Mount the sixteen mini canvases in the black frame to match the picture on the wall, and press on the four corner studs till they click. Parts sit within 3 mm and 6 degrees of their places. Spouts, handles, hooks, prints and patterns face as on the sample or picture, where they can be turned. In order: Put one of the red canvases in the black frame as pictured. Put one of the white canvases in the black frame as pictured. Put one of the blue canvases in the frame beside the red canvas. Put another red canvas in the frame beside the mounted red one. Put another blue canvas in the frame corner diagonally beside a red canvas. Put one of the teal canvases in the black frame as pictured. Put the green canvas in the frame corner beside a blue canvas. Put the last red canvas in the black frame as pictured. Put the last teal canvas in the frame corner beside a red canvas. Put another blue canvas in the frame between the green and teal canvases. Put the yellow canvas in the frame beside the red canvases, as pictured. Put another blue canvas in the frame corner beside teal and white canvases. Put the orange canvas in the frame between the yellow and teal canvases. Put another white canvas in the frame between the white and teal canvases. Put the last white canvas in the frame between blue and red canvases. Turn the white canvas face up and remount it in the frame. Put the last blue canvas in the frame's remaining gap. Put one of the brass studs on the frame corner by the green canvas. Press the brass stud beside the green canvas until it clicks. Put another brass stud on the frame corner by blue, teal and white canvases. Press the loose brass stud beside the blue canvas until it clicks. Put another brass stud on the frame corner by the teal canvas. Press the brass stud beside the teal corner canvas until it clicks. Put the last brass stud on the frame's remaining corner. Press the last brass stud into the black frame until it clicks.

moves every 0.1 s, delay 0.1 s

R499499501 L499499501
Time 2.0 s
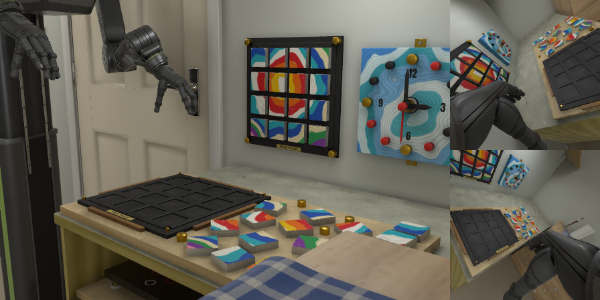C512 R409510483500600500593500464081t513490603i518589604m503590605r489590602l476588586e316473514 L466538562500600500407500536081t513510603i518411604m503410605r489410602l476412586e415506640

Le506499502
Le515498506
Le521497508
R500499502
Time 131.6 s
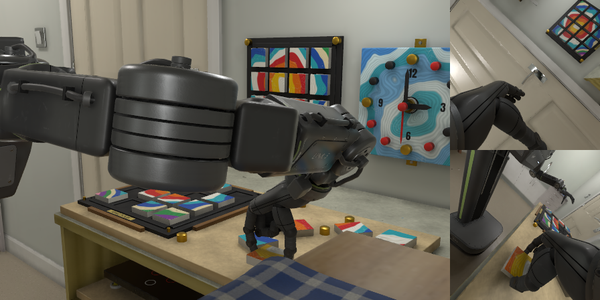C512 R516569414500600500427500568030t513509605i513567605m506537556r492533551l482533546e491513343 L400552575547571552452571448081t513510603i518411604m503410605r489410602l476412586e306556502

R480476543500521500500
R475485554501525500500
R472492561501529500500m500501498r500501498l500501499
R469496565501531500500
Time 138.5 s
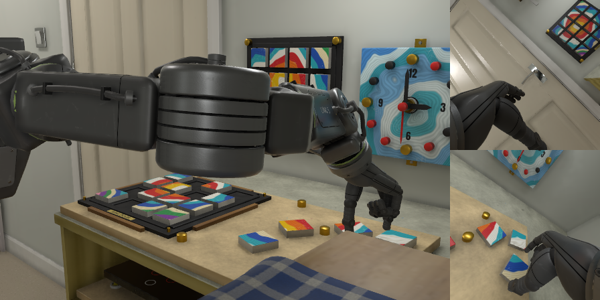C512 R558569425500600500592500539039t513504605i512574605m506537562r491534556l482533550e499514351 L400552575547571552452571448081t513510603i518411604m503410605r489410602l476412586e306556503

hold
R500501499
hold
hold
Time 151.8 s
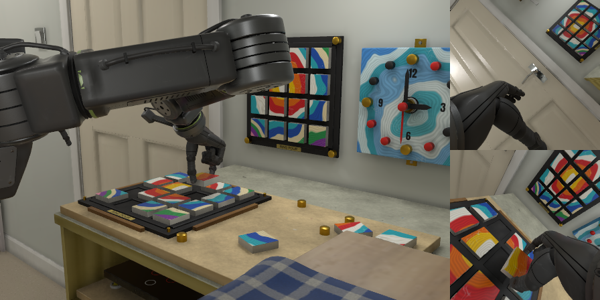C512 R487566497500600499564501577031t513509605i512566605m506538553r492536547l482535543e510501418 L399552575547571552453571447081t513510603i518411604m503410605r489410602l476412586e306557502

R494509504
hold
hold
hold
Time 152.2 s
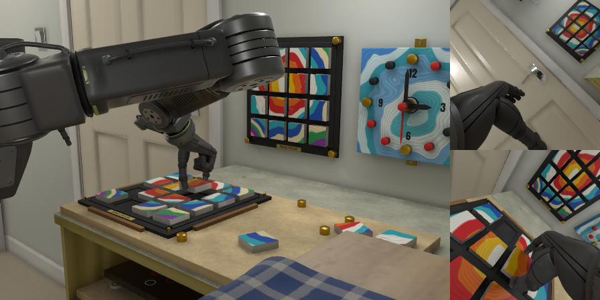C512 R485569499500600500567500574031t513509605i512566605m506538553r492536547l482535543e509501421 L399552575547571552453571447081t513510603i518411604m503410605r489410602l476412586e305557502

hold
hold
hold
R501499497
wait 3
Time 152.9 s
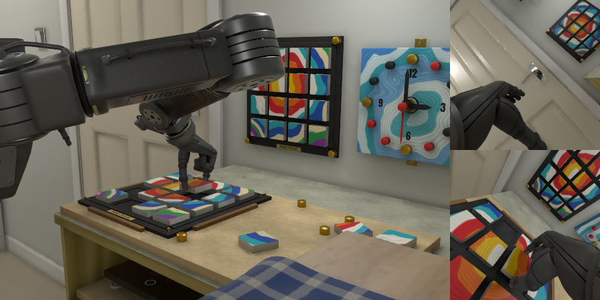C512 R485569499500600500567500574031t513509605i512566605m506538553r492536547l482535543e509501420 L399552575547571552453571447081t513510603i518411604m503410605r489410602l476412586e305557502

R500500499
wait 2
R500507499
R501513500500499500500
R501515500
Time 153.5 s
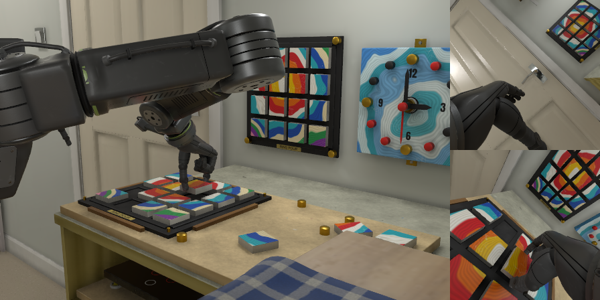C512 R485571499500600500567500574031t513509605i512566605m506538553r492536547l482535543e509502421 L399552575547571552453571447081t513510603i518411604m503410605r489410602l476412586e305557502

R500512500t500510499i501490499
R499507499t500503500i500497500
Rt500499500i500501500
Rt500499500i500501500
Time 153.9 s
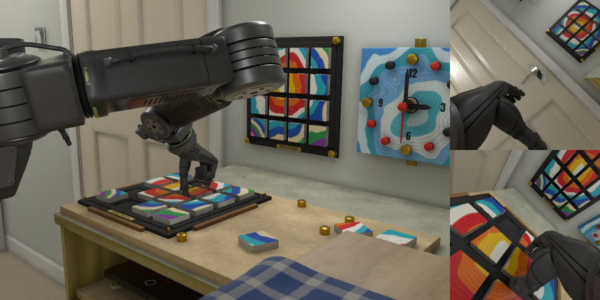C512 R485574499500600500567500575032t512508605i512567605m506538553r492536547l482535543e509504421 L399552575547571552453571447081t513510603i518411604m503410605r489410602l476412586e305557502

Rt500498500i500502500
Rt500498500i500502500
Rt500498500i500502500
Ri500502500
Ri500502500
Ri500503500
Rt500498500
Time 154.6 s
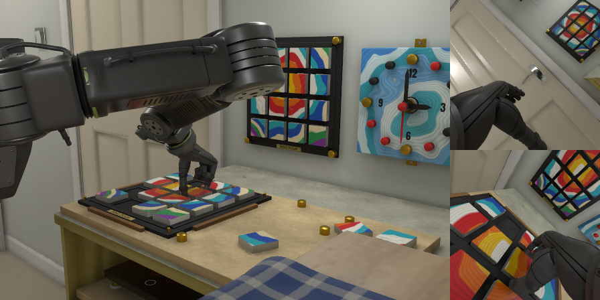C512 R485574499500600500567500575035t512506605i512569605m506538553r492536547l482535543e509504421 L399552575547571552453571447081t513510603i518411604m503410605r489410602l476412586e305557502

hold
hold
R500488499
R501476498t501498500
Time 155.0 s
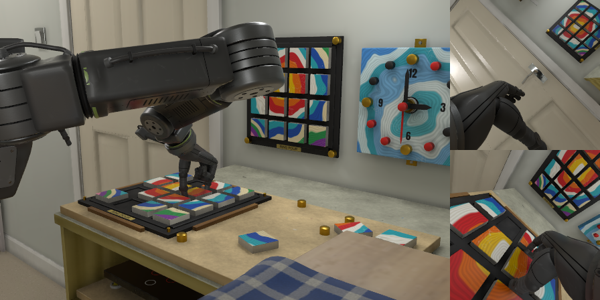C512 R485573499500600500567500575036t512505605i512571605m506538553r492536547l482535543e509503421 L399552575547571552453571447081t513510603i518411604m503410605r489410602l476412586e305557502

R508471493500502500500e501483488
R517474487500504500500t500498500i500503500m500499503r500500501l500500501e503484480
R530481478500508500500t500499500m500499506r500499503l500499503e505488471
R541487470500511500500m500499506r500497504l501498505
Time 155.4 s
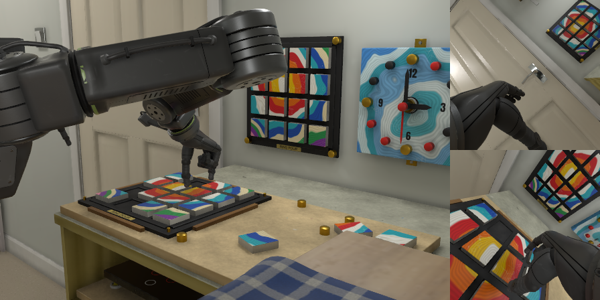C512 R489565496500600500569500572039t513503605i512574605m506537556r492535548l481534544e510499416 L399552575547571552453571447081t513510603i518411604m503410605r489410602l476412586e305557502

R551492463500513500500t500501500m500500505r500499505
R558496459500515500500m500500503
R561498456500516500500m500500502r500500502l500500501e504505450
R562499455500516499500r500500502l500500501
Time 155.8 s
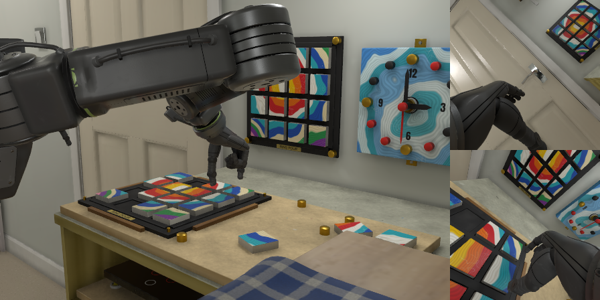C512 R507563484499600500580500561039t513504605i512574605m506537561r492534553l482533548e512500400 L399552575547571552453571448081t513510603i518411604m503410605r489410602l476412586e305557502

R562500455499516499500m500500501l500500501
R562500455499516499500r500500502l500500501
R563500455499517500500l500500501
R563500455500517500500l500500501e495506466
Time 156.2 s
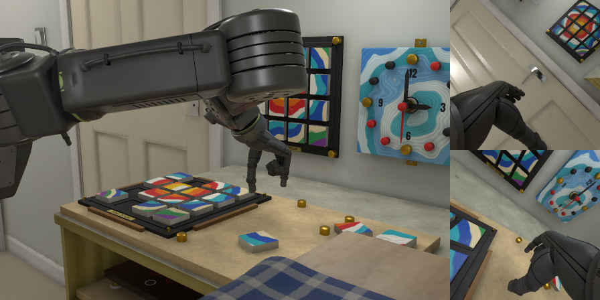C512 R527563471500600500589500546039t513504605i512574605m506536562r492534555l482533549e512502386 L399552575547571552453571448081t513510603i518411604m503410605r489410602l476412586e305557502

R562500455500517500500
R561500456500516499500
R556504459500515499500
R550510464500513499500
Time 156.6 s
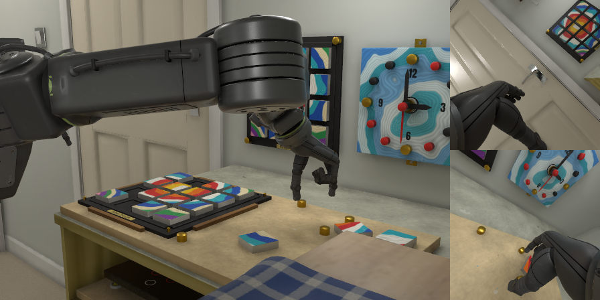C512 R546564457499600500596501529039t513504605i512574605m506536562r492534555l482533550e510504376 L399552575547571552452571448081t513510603i518411604m503410605r489410602l476412586e305557502

R538517473500510499500
R526521481499507499500
R515517489
R507510494
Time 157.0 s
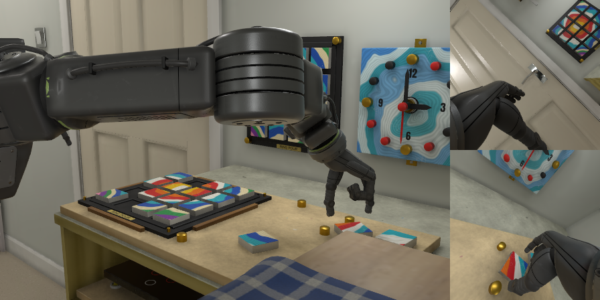C512 R557569450500600500598500520039t513504605i512574605m506537562r492534555l482533550e510507375 L400552575547571552452571448081t513510603i518411604m503410605r489410602l476412586e306557502

hold
hold
hold
hold
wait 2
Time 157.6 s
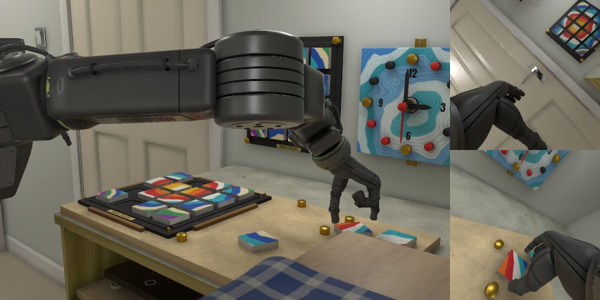C512 R557571450500600499598500520039t513504605i512574605m506536562r492534555l482533550e510508375 L399552575547571552452571448081t513510603i518411604m503410605r489410602l476412586e306557502

R498499501
hold
hold
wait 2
R499506499
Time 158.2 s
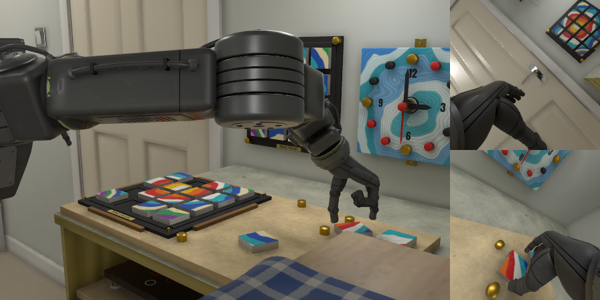C512 R557571450500600499598500520039t513504605i512574605m506536562r492534555l482533550e510508375 L399552575547571552452571448081t513510603i518411604m503410605r489410602l476412586e306557502

R499512500e501500504
R500514500e501499504
R500512500t500501500i501497500
R500508499t500503500i501494500
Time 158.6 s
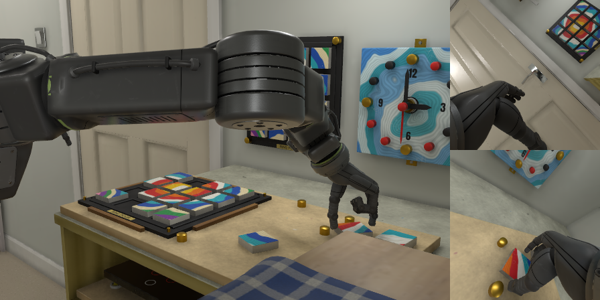C512 R557574450500600499598500520038t513504605i512574605m506536562r492534555l482533550e511508377 L399552575547571552452571448081t513510603i518411604m503410605r489410602l476412586e306557503

R499505499
Rt500503500i500495500
R499501499t500503500i500495500
Rt500503500i500495500
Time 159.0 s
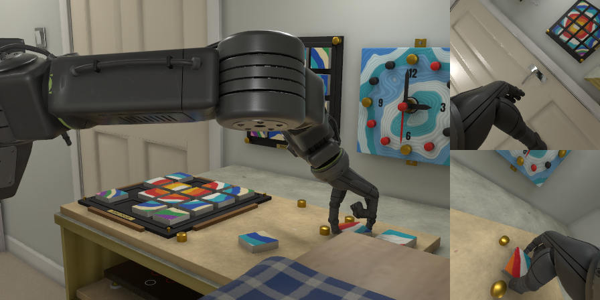C512 R557576450500600499598500520032t513508605i513567605m506537562r492534555l482533550e511508377 L399552575547571552452571447081t513510603i518411604m503410605r489410602l476412586e306557502

Rt500501500i500497500
Rt500506500i500493500m500500499r500500499l501500499
Rt500511499i501489499m500500497r500500497l501500498
Rt500512499i501488498
Rt500513499i501487498m500500497l501500498
Ri501487498m500500497r500500498l501500498
R500500499r500500498
Rm500500497r500500498l500500498
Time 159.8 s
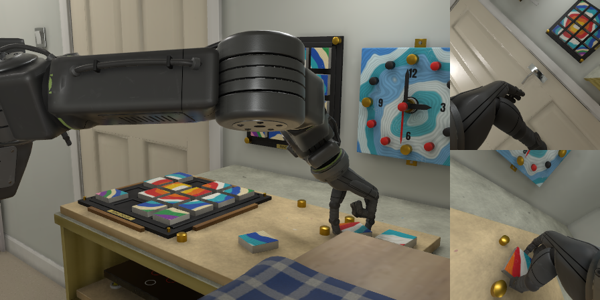C512 R557576450500600499598500520030t513508605i513566605m506537557r492533552l483533546e511508377 L399552575547571552452571447081t513510603i518411604m503410605r489410602l476412586e306557502

hold
Rm500500498r500500498l500500498
R499500499
Rm500501498r500501498l500501499
hold
R499495499
R499486499
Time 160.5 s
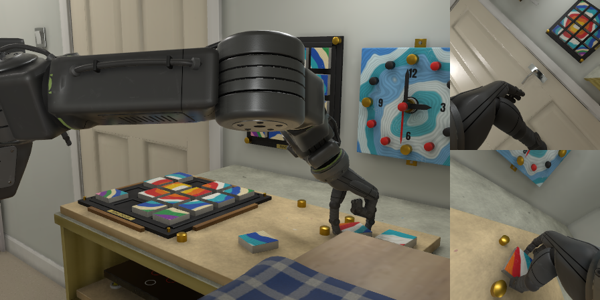C512 R557576450500600499598500520031t513508605i513566605m506538553r492534548l482534544e511508377 L399552575547571552452571447081t513510603i518411604m503410605r489410602l476412586e306557502

R496475502501498500500t501513499r499501499l500501499
R490467508501492500500
R481467518500484500500
R471472528500475500500
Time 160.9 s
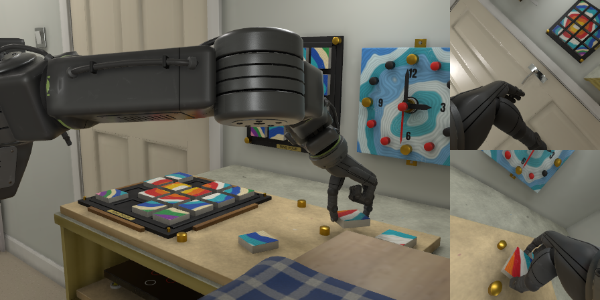C512 R555567452500600500596500526031t513508605i513566605m506538553r491535548l482535543e510506375 L399552575547571552452571448081t513510603i518411604m503410605r489410602l476412586e306557502

R462480536500468500500
R455488543500462500500r500501499e502492510
R452494546500459500500e503491514
R450497548501457500500
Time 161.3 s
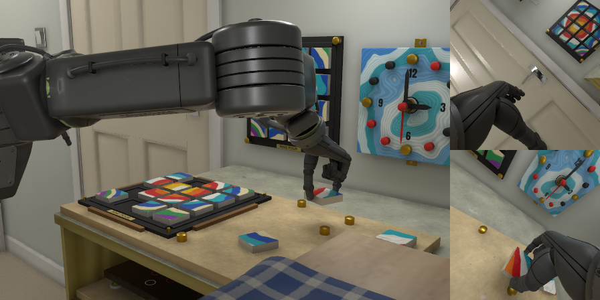C512 R542563465500600499580500560031t513508605i513566605m506538553r491536547l482535543e510504377 L399552575547571552452571447081t513510603i518411604m503410605r489410602l476412586e306557502

R449499548501457501500
R448499549501456501500
R448500549501456501500
R448499549501456500500e504494540
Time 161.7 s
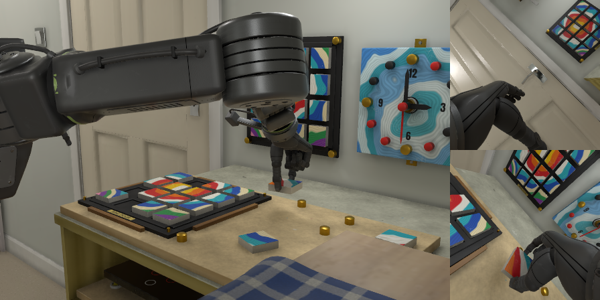C512 R526562480500600499543501590031t513508605i513566605m506538553r491536547l482535543e512503386 L399552575547571552452571447081t513510603i518411604m503410605r489410602l476412586e306557502

R448500549501456500500
R449499549501456500500
R448500549501456501500
R448499549501456501500
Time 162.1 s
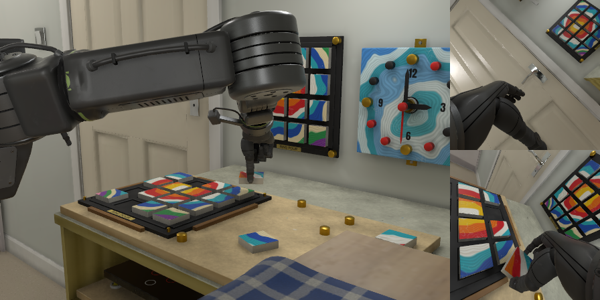C512 R510562495501600499497501600031t513508605i513566605m506538553r491536547l482535543e513502400 L399552575547571552452571447081t513510603i518411604m503410605r489410602l476412586e305557503

R448499550501456501500
R448499550501456501500e489518563
R450502547501458501500
R454506542501462501500
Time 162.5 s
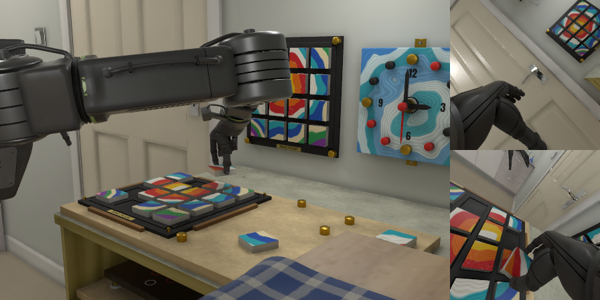C512 R494563511501600499451501587031t513508605i513566605m506538553r491536547l482535543e510507419 L399552575547571552452571447081t513510603i518411604m503410605r489410602l476412586e305557503

R463512533501469501500
R473518524501477501500
R482518515501485500500
hold
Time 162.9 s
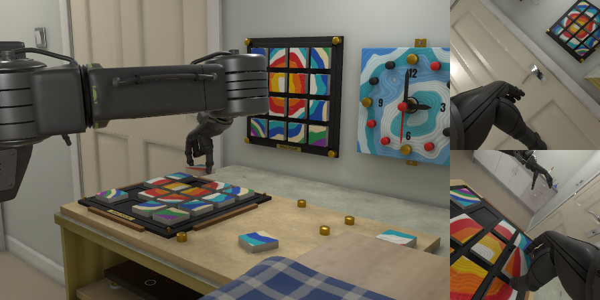C512 R484567521500600499428501570031t513508605i513566605m506538553r491536547l482535543e505514433 L399552575547571552453571447081t513510603i518411604m503410605r489410602l476412586e305557503

R496506502501497500500
hold
hold
hold
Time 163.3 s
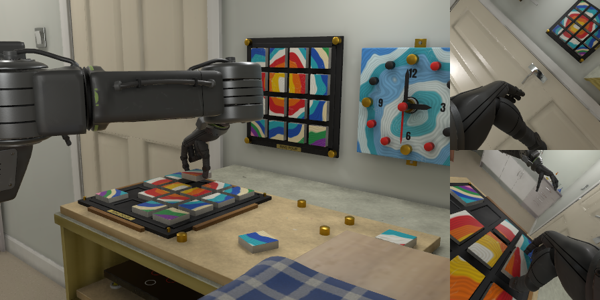C512 R483569521500600500426500568031t513508605i513566605m506538553r491536547l482535543e504516434 L399552575547571552453571447081t513510603i518411604m503410605r489410602l476412586e305557503

R500499499
hold
hold
R501498499
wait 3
R500507498e499501501 Le502496498
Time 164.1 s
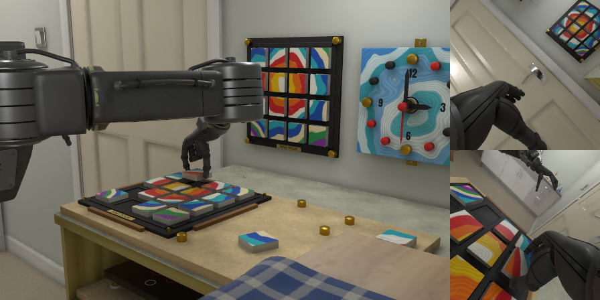C512 R483569522500600500426500568031t513508605i513566605m506538553r491536547l482535543e504516434 L399552575547571552453571447081t513510603i518411604m503410605r489410602l476412586e305557503

R500513498
R500515498
R500513498t501510499i501490499
Rt500503500i500497500
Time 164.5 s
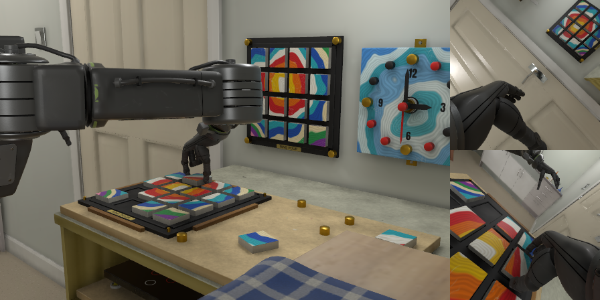C512 R483573521500600500426500568031t513508605i513566605m506538553r491536547l482535543e504517435 L399552575547571552453571447081t513510603i518411604m503410605r489410602l476412586e306556502

R501503497t500499500i500501500
Rt500499500i500501500
Rt500498500i500501500
Rt500498500i500501500
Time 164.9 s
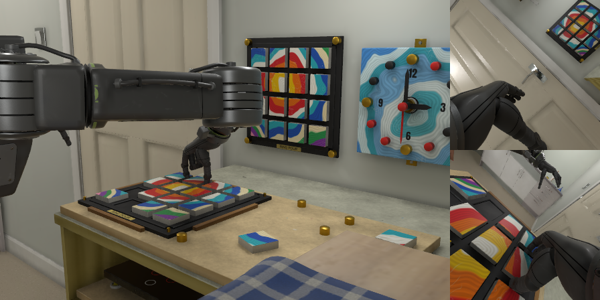C512 R483574521500600500426500568033t513507605i513569605m506538553r491536547l482535543e504517434 L399552575547571552453571447081t513510603i518411604m503410605r489410602l476412586e306556502

Rt500497500
hold
Rt500497500
R500498499t500496500
R500487499
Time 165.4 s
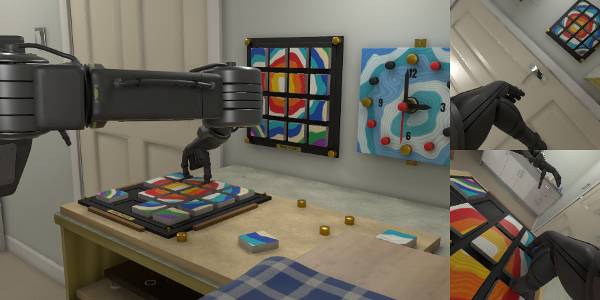C512 R483574521500600500426500568034t513507605i513570605m506538553r491536547l482535543e504517434 L399552575547571552453571447081t513510603i518411604m503410605r489410602l476412586e306556502

R502476498t500495500
R507472492500503500500
R514475485500507500500t500496500i500504500m500500501r500500501l500500501
R525481474500513500500t500499500i500505500m500499504r500500503l500500502e515484468 Le501500501
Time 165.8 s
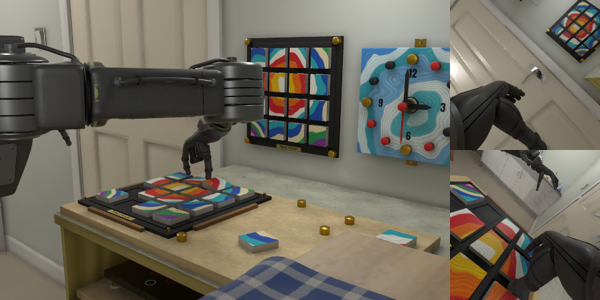C512 R485567520500600500427500569038t512503605i513570605m506538553r491536547l482535543e505514432 L399552575547571552453571447081t513510603i518411604m503410605r489410602l476412586e306556502

R536487465500519500500m500499506r500499503l500499502e518486455
R546494456500524500500t501495499m500499506r500498505l501498505e518486446
R552500449500527500500t502489499m500500505r500499503l500499503
R555506446500528501500t503484499r500500503
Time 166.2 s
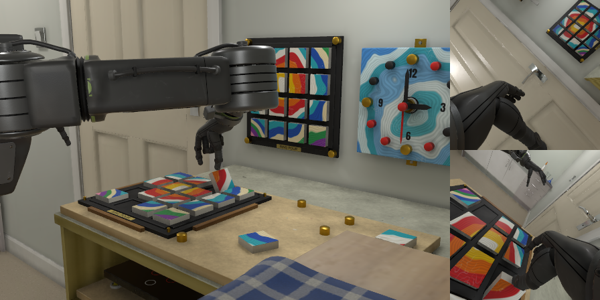C512 R496561510501600500443501582033t509510604i513574605m506536560r491534552l482533547e511508417 L399552575547571552453571447081t513510603i518411604m503410605r489410602l476412586e306557502

R555504447501529501500t505491499r500500502l500500501
R554499448500529501500t501500500e505494442
R553498447500529500500t500505501r500500502l501500501e502495446
R553499447500529500500l501500501e499496450
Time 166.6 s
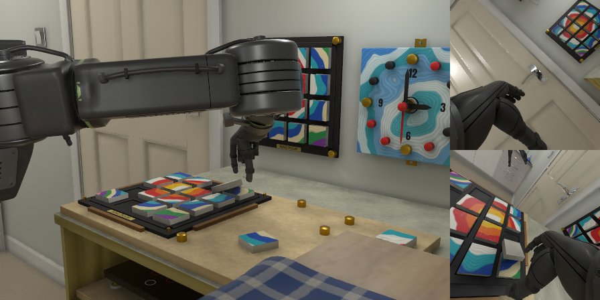C512 R513563494500600500471500596044t514499604i513574605m506537562r492534554l482533548e513507397 L400552575547571552452571448081t513510603i518411604m503410605r489410602l476412586e306556502

R554500447500528500500r500500501l500500501e496498452
R554500448500528500500t499502500l500500501e494499456
R554499448500529500500l500500501
R553499448500529500500
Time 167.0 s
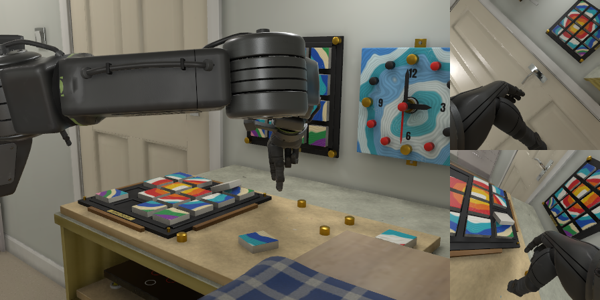C512 R531563478500600500502500600039t513504604i513574605m506537562r492534555l482533549e512507382 L399552575547571552452571448081t513510603i518411604m503410605r489410602l476412586e306556502

R553499448500529500500
R554500448499529499500
R554500448499529499500
R554499448499529499500e493502480
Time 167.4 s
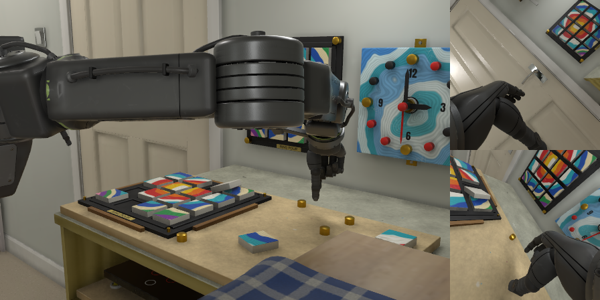C512 R548563461500600500534500594038t512505604i513574605m506537562r492534555l482533550e509509372 L399552575547571552452571448081t513510603i518411604m503410605r489410602l476412586e306556502

R553500449500528500500e494499485
R548504453500526500500
R542510459500523500500
R532517468499518499500
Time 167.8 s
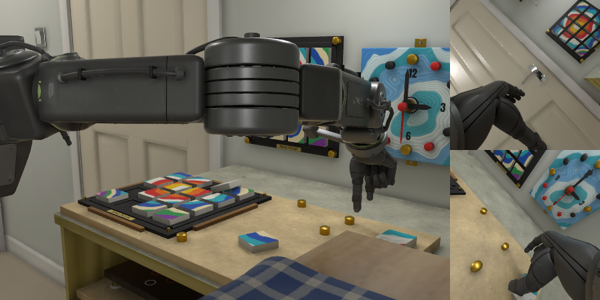C512 R563564448499600500557500582038t512505604i513574605m506537562r492534555l482533550e508509368 L399552575547571552452571448081t513510603i518411604m503410605r489410602l476412586e306556502

R523521477499513499500
R513517487
hold
hold
